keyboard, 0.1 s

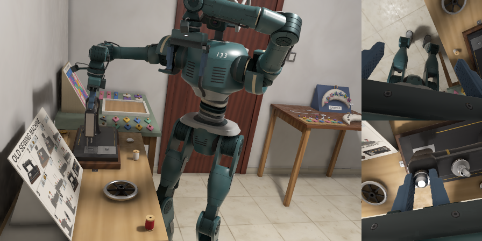R -325 382 1209, -10 99 -3, -22 1 98, 23. L 35 155 1006, 0 100 0, -89 0 46, 110. Base. Camera 641, 4 32 95, 99 -13 0

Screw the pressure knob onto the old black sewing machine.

R> f2 x11
